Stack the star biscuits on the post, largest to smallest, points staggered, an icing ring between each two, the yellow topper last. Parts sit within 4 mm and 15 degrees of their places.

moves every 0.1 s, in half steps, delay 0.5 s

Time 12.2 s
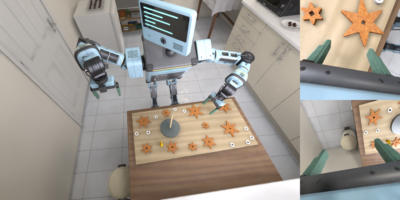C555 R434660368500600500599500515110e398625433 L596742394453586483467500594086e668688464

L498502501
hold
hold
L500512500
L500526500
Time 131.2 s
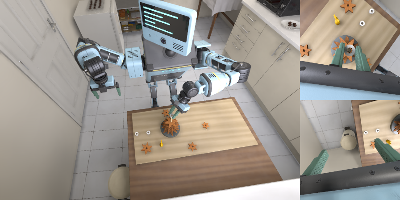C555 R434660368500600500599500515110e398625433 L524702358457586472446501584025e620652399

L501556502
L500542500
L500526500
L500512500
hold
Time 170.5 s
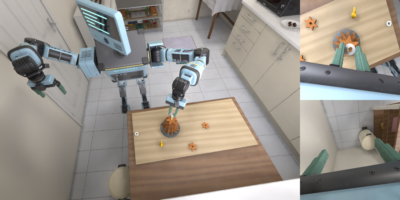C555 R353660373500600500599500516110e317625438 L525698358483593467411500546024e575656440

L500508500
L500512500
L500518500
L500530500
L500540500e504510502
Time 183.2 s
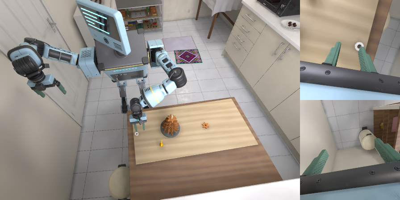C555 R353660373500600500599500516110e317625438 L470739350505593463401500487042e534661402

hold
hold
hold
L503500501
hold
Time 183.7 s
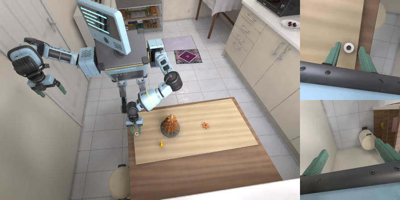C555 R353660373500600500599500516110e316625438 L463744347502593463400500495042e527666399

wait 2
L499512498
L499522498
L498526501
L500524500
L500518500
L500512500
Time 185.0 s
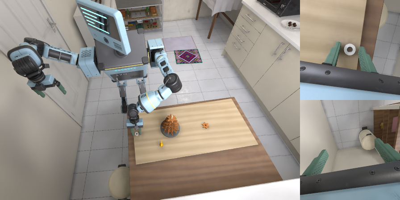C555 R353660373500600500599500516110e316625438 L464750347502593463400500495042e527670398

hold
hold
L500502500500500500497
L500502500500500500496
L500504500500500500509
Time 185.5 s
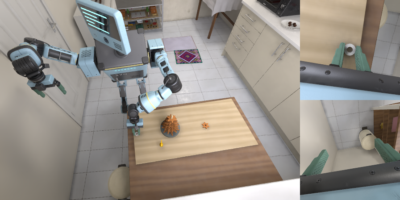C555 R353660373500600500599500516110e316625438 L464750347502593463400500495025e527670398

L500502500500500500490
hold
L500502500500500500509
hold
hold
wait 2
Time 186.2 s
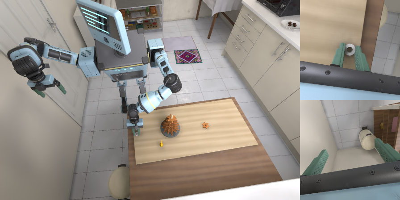C555 R353660373500600500599500516110e316625438 L464750347502593462400500495022e527670398

L503490501
L506476501
L512456500500504500500
L520440502500508500500
L531424504500512500500
L545418507500516500500e555450531
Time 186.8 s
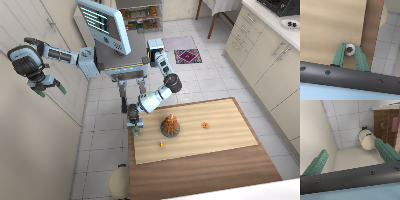C555 R353660373500600500599500516110e316625438 L464750347502593462400500495024e527670398

L556416510500518500500e562452539
L563418510501518502500e566458546
L568424511503520501500e570470551
L570428510500520500500e566478553
L573434511500520500500e563484555
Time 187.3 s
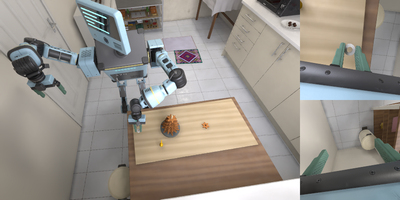C555 R353660373500600500599500516110e316625438 L471732348498592462400500504024e537660403

L576436512500520500500e559486557
L581442513502520499500
L587446514502518499500
L589458515500518500500
L589466515500518500500
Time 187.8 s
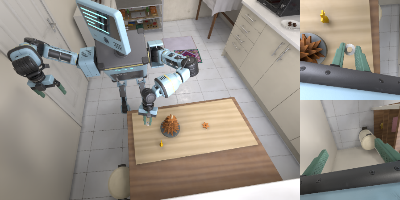C555 R353660373500600500599500516110e316625438 L488713351492592463402500521024e552652414

L578480512500514500500
L565494509500510500500
L545506507502508499500
L527510505
L513510501500502500500
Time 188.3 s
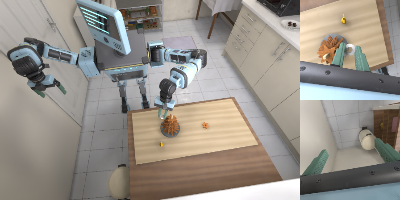C555 R353660373500600500599500516110e316625438 L511698355485592465408500539024e568652431

L503508501e500494504
L500506500e497492499
Le499500498
hold
L500500500
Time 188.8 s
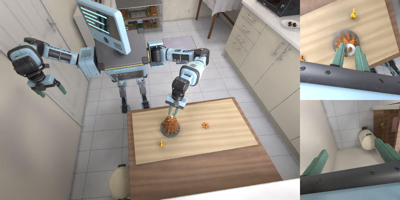C555 R353660373500600500599500516110e316625438 L525698358482593466411500546024e576656440

L498500501
L498504504
L498510504
L499512503
L501510502
L500508500
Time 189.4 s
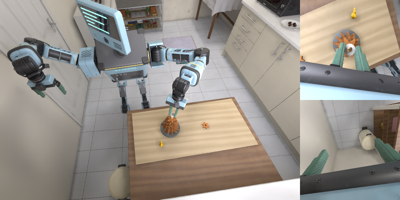C555 R353660373500600500599500516110e316625438 L525699358482593467411500546024e576656440

L500508500
L500512500
L500520500
L498532501
L498538501
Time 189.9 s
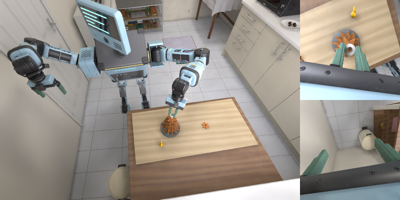C555 R353660373500600500599500516110e316625438 L525701358482593466411500546024e576657441

L498528501
L498514501
hold
hold
hold
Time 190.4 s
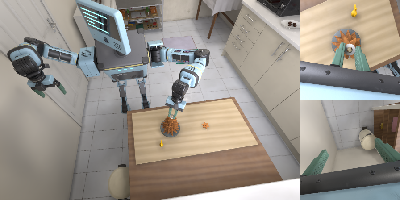C555 R353660373500600500599500516110e316625438 L525707358483593466411500546023e577659441

L500500500500500500513
hold
hold
L500500500
hold
hold
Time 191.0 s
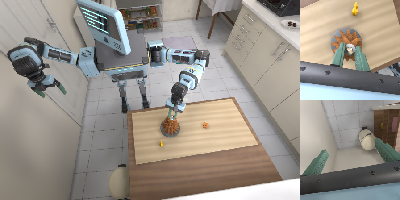C555 R353660373500600500599500516110e316625438 L525709358483593466411500546023e577660441

L504492507
L510484515
L519472526
L530470533500500500511
L558496528503500501500
L582528517503502501500e521516548
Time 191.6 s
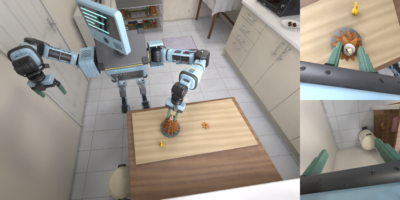C555 R353660373500600500599500516110e316625438 L525709359483593466411500546036e577660441

L591546509502502499500e519520545
L589550506
L587554502502502499500
L587554502
L587554502502502499500
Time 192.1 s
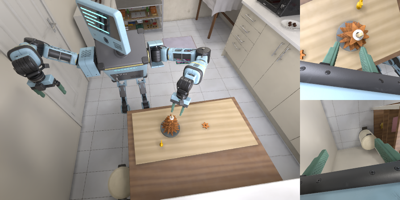C555 R353660373500600500599500516110e316625438 L538707366482593467411500546047e582662452

L588554501
L585554501
L583556500501502497500
L582556503
L579554502e499508491
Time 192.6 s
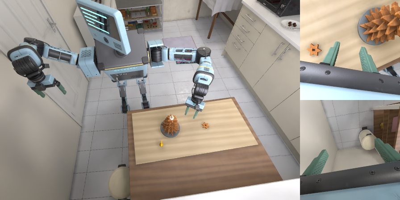C555 R353660373500600500599500516110e316625438 L560720367482593468412500548047e585668459

L568544502502500499500
L550530501
L533522503
L518512503
hold
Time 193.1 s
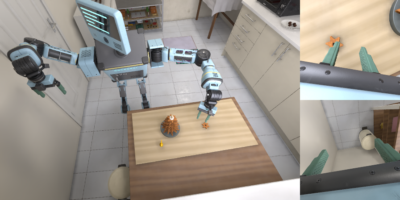C555 R353660373500600500599500516110e316625438 L583736367483594470413500549047e585673460

L502500499
hold
hold
L498512501
L498524504
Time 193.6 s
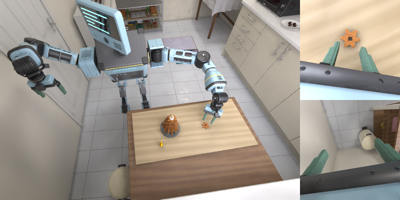C555 R353660373500600500599500516110e316625438 L594743368483594471413500549047e585675457

L498530504
L499528503
L500520500
L500512500
L500506500
hold
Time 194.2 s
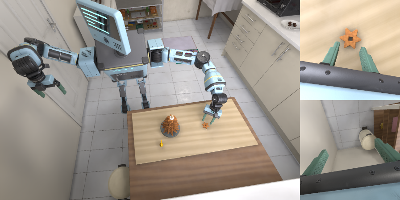C555 R353660373500600500599500516110e316625438 L593746368483594470413500549047e585676457

hold
L500500500500500500477
hold
hold
hold
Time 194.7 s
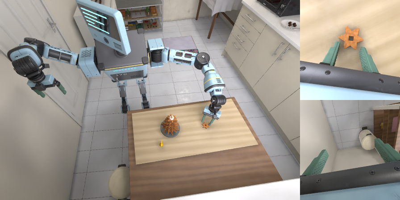C555 R353660373500600500599500516110e316625438 L593750368483594470413500549047e584677456

hold
L500500500500500500495
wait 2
L497488499
L494474499
L487454499500496500500
L477440500500492500500
L460422497500488500500
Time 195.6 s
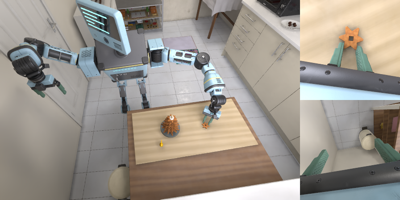C555 R353660373500600500599500516110e316625438 L593750368483594470413500549029e584677456

L446414496500484500500
L436416495500482500500
L430420494500482500500e497472502
L424424496500482500500
L420430496501480502500
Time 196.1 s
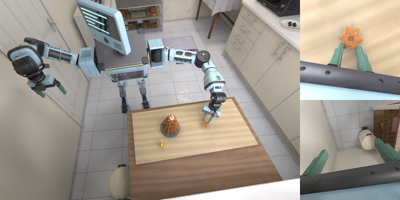C555 R353660373500600500599500516110e316625438 L590741368484594470412500547029e585675459

L415434497503480501500
L413436493502480499500
L409444494500480500500
L405448496500482500500e482460464
L402458495501482502500
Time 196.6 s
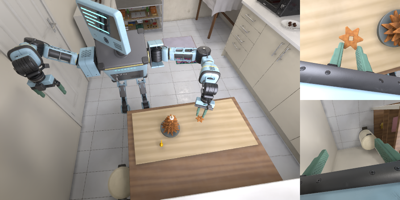C555 R353660373500600500599500516110e316625438 L572718367490594467405501531029e585668462

L401466493501482502500
L412482496500486500500
L430498497500490500500
L451506498500492500500
L473508498
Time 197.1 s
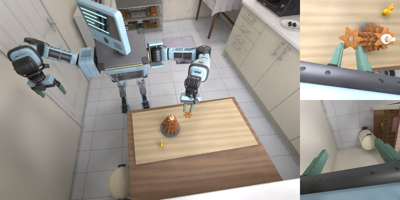C555 R353660373500600500599500516110e316625438 L548701366496594466401501513029e582660453

L488510500
L497508499
L500504500
hold
hold
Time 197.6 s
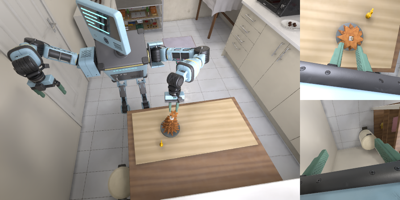C555 R353660373500600500599500516110e317625438 L526697365501594466400501500029e575653441

L500506500e501498502
L498512501e501498502
L500512500e501500502
L500510500
L500506500
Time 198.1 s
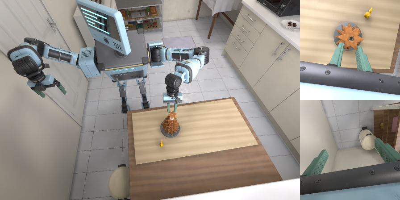C555 R353660373500600500599500516110e316625438 L525699365501594466400501500029e575654441

L500508500
L500510500
L500514500
L500522500
L500526500
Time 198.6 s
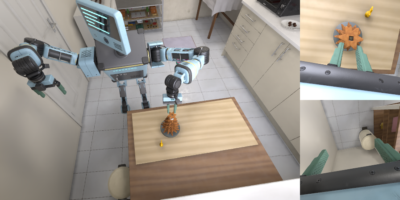C555 R353660373500600500599500516110e316625438 L525701365501594466400501500029e575653441

L500518500
L500508500
L500504500
hold
hold
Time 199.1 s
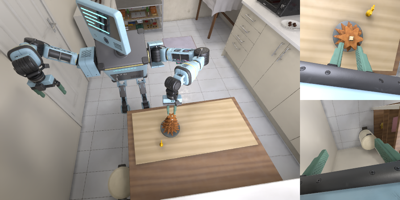C555 R353660373500600500599500516110e316625438 L525706365501594466400501500029e575655440

L500500500500500500513
hold
hold
hold
hold
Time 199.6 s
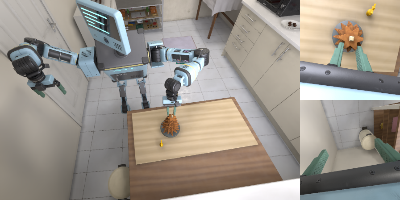C555 R353660373500600500599500516110e316625438 L525708365501594466400501500029e576656440

hold
L500488500
L500474500
L499458498498496501500
L496446493498490501500
L492442479494480499500e480466484
L485450465492470498516e469462470
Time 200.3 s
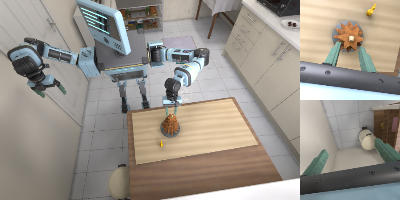C555 R353660373500600500599500516110e316625438 L525708365501594466400501500042e576656440

L477466453492466498500e462470458
L476484447492466498500e455476450
L475496445491466496500e452480450
L477506448491466496500e452488450
L476516451491466496500e450492451
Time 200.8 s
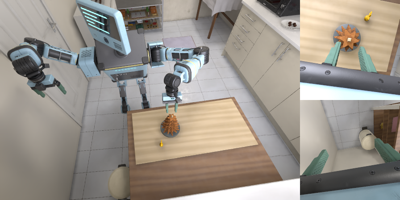C555 R353660373500600500599500516110e316625438 L524696362503593464400500491042e573651439

L479520454490466495500
L480526456491466494500
L482530460491466494500
L484534463491466494500
L486536466493466493500
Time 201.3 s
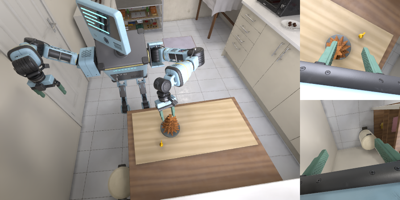C555 R353660373500600500599500516110e316625438 L517692349518590460409500460058e561645426

L486540471493466493500
L489542474493466493500
L490546476495466492500
L492550479495466492500
L492552484495468492500
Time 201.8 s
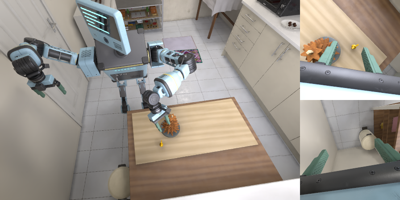C555 R353660373500600500599500516110e316625438 L512699337535585462427500432058e546646412

L494554487495468492500
L495558492497466492500
L497560495497468492500
L499552498497474492500
L500540500499480494500
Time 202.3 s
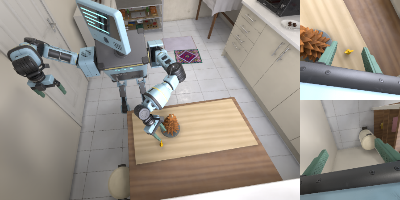C555 R353660373500600500599500516110e316625438 L509711329553580473453500412058e529654402

L500526500498488497500
L500516500499494498500
hold
hold
hold
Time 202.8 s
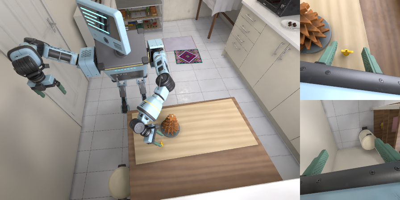C555 R353660373500600500599500516110e316625438 L508728327565575490484500401058e512669395

L501510502
L499524503
L499542503
L500552500500498500500
L500556500
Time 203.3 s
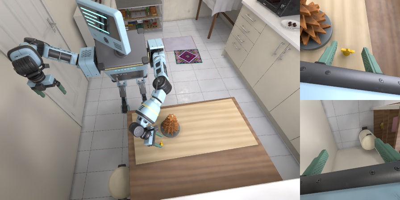C555 R353660373500600500599500516110e316625438 L508731327567574492488500401058e510671395

L500554500500500500476
L500540500
L500526500
L500512500
hold
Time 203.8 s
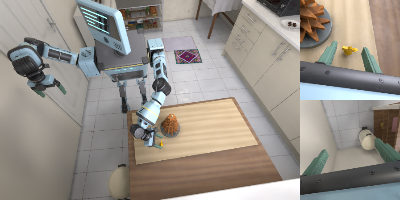C555 R353660373500600500599500516110e316625438 L508739328567574493489500401058e509676395

hold
L500500500500500500486
hold
hold
hold
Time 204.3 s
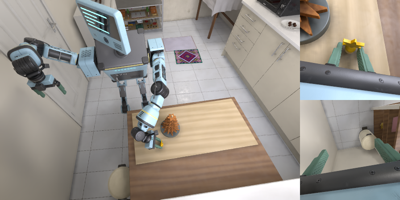C555 R353660373500600500599500516110e316625438 L508749328567574493489500401034e507683395

hold
L500500500500500500496
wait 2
L501488502
L501474502500502500500
L501460502500510500500e523456500
L503448501500520500500
L506438501500528500500
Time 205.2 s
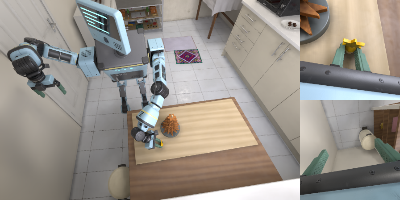C555 R353660373500600500599500516110e316625438 L508749328567574493489500401023e507683395

L505434504501534502500
L507436507501536502500
L510440508500536500500
L511442510502536499500
L510444512502536499500
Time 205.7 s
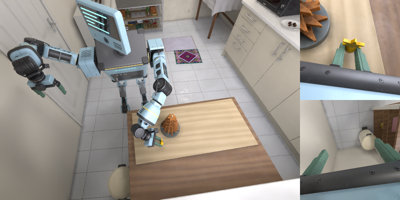C555 R353660373500600500599500516110e316625438 L509739328566574485478500402023e516670396

L512446516500534500500
L513448518501534502500
L514452519501536502500
L518454522500536500500
L520456528500536500500
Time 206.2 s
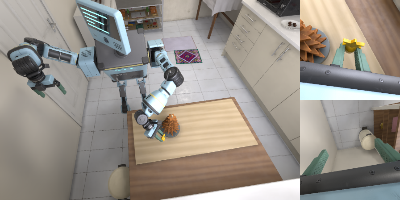C555 R353660373500600500599500516110e316625438 L510723330558574466449500414023e529657401

L521456529500536500500
L521460534501536502500e569498561
L525464536501536502500e572510566
L528470541500536500500
L530474545500536500500e567524573
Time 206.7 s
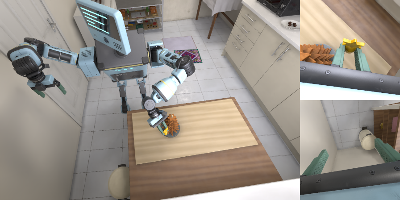C555 R353660373500600500599500516110e316625438 L514709335543574448423500436023e546647412

L527486542501530502500e560536566
L525496536501524502500e545532557
L519502526500516500500
L511502517500510500500
L504504507
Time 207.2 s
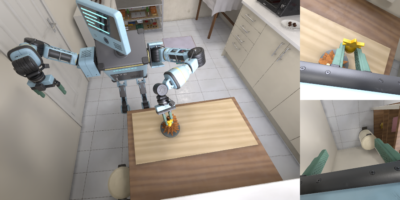C555 R353660373500600500599500516110e316625438 L521698346520574436405500470023e569648434

L501506502
L500506500502500499500
hold
hold
hold
